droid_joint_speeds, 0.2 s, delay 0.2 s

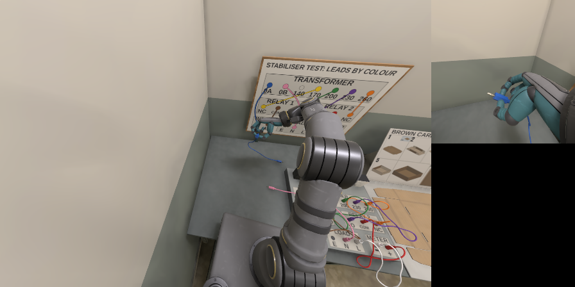R joints -8 29 -18 83 -122 -94 116, 451 120 316, -57 34 -75, 51 86 0, 1, tips 14 29 90, 19 47 91, 5 38 53. Torso joints 596. Base. Camera 14 179 763, 62 17 -77, 26 -97 0

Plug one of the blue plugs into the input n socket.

[-0.17, -0.43, 0.01, 0.04, 0.13, 0.25, 0.78, 1.00, 0.000, 0.000, 0.000, 0.000, 0.000, 0.000, 0.000, 0.000, 0.000, 0.000, 0.000, 0.000, 0.00]
